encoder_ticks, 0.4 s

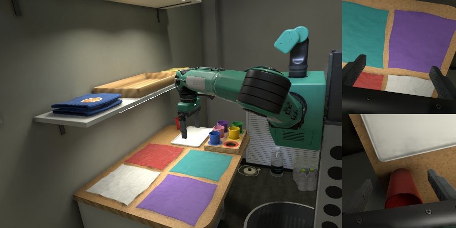R joints 87 27 -89 72 -99 82 -135, 750 -169 64, 16 0 -99, 0 100 0, 96. L joints 0 114 16 124 119 -88 37, 398 404 259, 0 0 -100, 0 100 0, 110. Torso joints 490. Base. Camera -3 1168 601, 52 -80 -30, -85 -51 -10
3037,2358,1036,2864,919,2980,514,96,2050,3348,2225,3461,3397,1043,2471,110,490,0,0,2048

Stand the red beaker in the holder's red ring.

3037,2352,1036,2851,919,2978,508,96,2049,3348,2225,3461,3397,1043,2471,110,490,0,0,2048
